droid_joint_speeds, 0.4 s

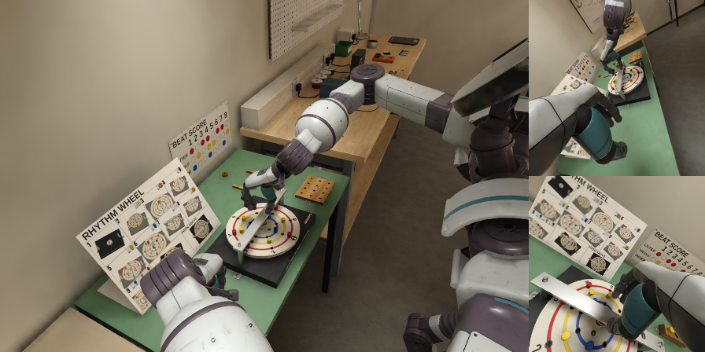R joints 117 35 -101 117 47 -79 91, 691 -13 142, 0 0 -100, 100 -2 0, 41, tips 21 28 153, 33 88 155, 9 89 154. L joints 96 83 -69 112 112 -62 -43, 597 388 215, 1 0 -100, -42 91 0, 42, tips 22 -27 153, 34 -89 154, 9 -89 154. Torso joints 444. Base. Camera 246 748 923, 39 -70 -60, -89 -46 -4

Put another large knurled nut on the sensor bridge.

[0.01, 0.11, -0.01, -0.33, 0.08, 0.19, -0.23, 0.66, 0.000, 0.000, 0.000, 0.000, 0.000, 0.000, 0.000, 0.000, 0.000, -0.01, 0.00, 0.00, 0.00, 0.00, 0.01, -0.01, 0.64, 0.000, 0.000, 0.000, 0.000, 0.000, 0.000, 0.000, 0.000, 0.000, 0.002, 0.000, 0.000, 0.000]
